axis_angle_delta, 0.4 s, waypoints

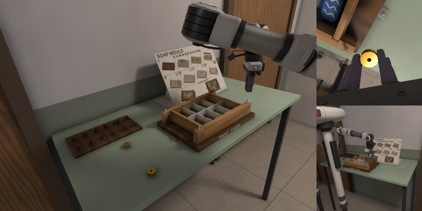R 558 -165 123, 1 -1 -100, 66 -75 1, 27. Base. Camera 168 612 445, 73 -53 -44, -61 -79 -7

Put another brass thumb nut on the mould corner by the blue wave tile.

position: -2.3 3.4 -0.4; rotation: -0.01 0.01 1.00 26.0; gripper: 1.3
base: 0.0 0.0 0.0
